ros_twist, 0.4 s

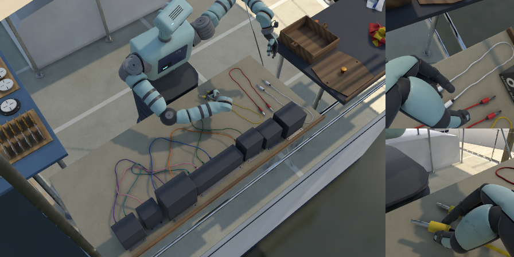R 329 72 29, -60 -37 -71, -52 86 -2, 3, tips 13 29 104, 13 51 104, 5 37 53. L 437 419 220, 56 -66 -50, -18 -68 71, 18, tips 13 -18 104, 13 -61 105, 5 -36 63. Base. Camera 1293 -692 1628, -45 30 -84, 60 80 -3

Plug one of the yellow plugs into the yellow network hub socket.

right_twist: {linear: {x: 0.033, y: -0.019, z: 0.072}, angular: {x: -0.29, y: -0.25, z: 0.57}}
right_gripper: {position: 0.000}
right_thumb: {thumb_x: 0.001, thumb_y: -0.006, thumb_z: 0.001}
right_index: {index_x: 0.000, index_y: 0.005, index_z: 0.002}
right_middle: {middle_x: 0.000, middle_y: -0.001, middle_z: 0.007}
left_twist: {linear: {x: 0.000, y: 0.000, z: 0.000}, angular: {x: 0.00, y: 0.00, z: 0.00}}
left_gripper: {position: 0.018}
left_thumb: {thumb_x: 0.000, thumb_y: 0.000, thumb_z: 0.000}
left_index: {index_x: 0.000, index_y: 0.000, index_z: 0.000}
left_middle: {middle_x: 0.000, middle_y: 0.000, middle_z: 0.000}
cmd_vel: {linear: {x: 0.000, y: 0.000}, angular: {z: 0.000}}
